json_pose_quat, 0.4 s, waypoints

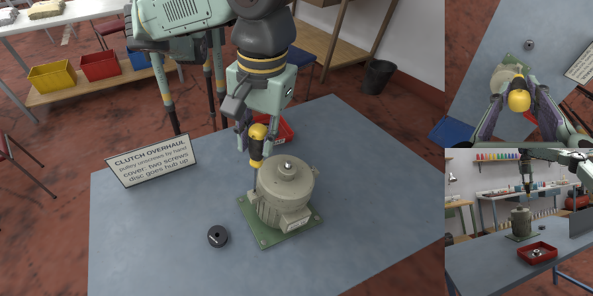R 824 3 335, 0 0 -100, -80 -59 0, 31. Base. Camera 1074 -124 628, -66 16 -74, 32 95 -8
{"arm": {"position": [0.824, 0.003, 0.335], "rotation": [0.000, -0.893, 0.451, 0.000], "gripper": 0.031}, "base": [0.000, 0.000, 0.000]}

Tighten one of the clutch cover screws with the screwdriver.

{"arm": {"position": [0.825, 0.000, 0.335], "rotation": [0.000, -1.000, 0.006, 0.000], "gripper": 0.022}}
